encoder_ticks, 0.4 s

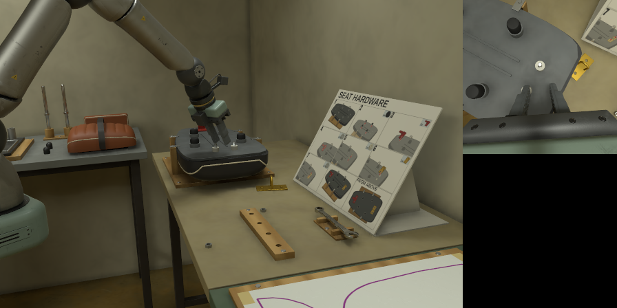R joints 38 32 27 102 -18 24 -4, 628 -154 142, 44 -1 -90, 1 -100 2, 34. Torso joints 508. Base. Camera -273 -1050 418, 70 67 -25, 68 -73 -4
2482,2408,2360,3214,1848,2323,2002,34,508,0,0,2048

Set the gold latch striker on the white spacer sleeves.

2664,2577,2518,2997,1852,2557,1625,26,508,0,0,2048
